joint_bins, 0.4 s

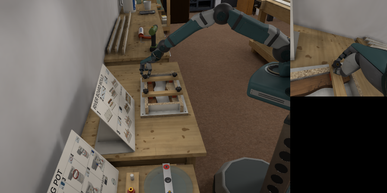R joints -20 57 71 13 19, 740 273 63, -1 20 -98, 100 8 1, 13, tips 8 28 124, 15 66 125, 6 45 63. Torso joints 714. Base. Camera -182 1160 732, 61 -58 -54, -72 -69 -7

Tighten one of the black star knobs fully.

128 128 128 128 128 63 114 95 138 125 156 136 128 128 129 128 128 128 128
